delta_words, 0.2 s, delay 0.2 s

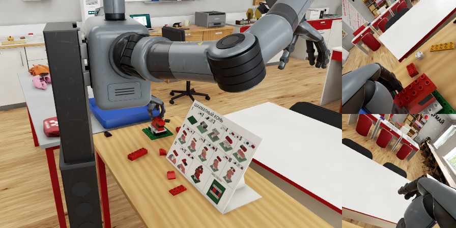R 382 227 886, 1 100 0, 95 -1 30, 96, tips 17 -13 122, 29 106 123, 6 107 125, -18 107 121. L -74 671 1476, 1 100 0, -89 1 -45, 25, tips 17 -24 123, 25 -66 124, 6 -66 125, -13 -42 57. Base. Camera 760, 0 40 91, 100 0 0

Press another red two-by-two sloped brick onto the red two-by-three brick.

R right 1 away 2 tipaway 0 L up 2 tipaway 0 open 3t500502500i500499500m500499500r500500500 B500500500
